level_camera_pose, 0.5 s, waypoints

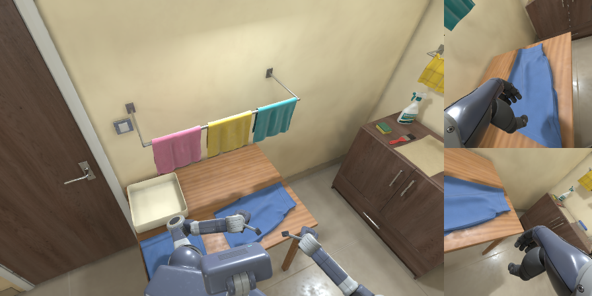R 383 1228 561, 1 100 0, 41 0 91, 37, tips 15 21 125, 21 73 125, 4 73 125, -13 73 121, -27 75 109. L 112 1226 639, 0 100 0, -41 0 -91, 37, tips 15 -20 124, 21 -72 125, 4 -73 125, -13 -73 122, -27 -75 109. Base. Camera 2159, 0 72 70, 100 0 0
R596807390501600500541500591037t500500500i500500500m500500500r500500500l500500500 L528807410500600500459500409037t500500500i500500500m500500500r500500500l500500500 B500500500

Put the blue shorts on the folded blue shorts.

R596807390500600500541500591037m500500499 Ll500500499 B497514483
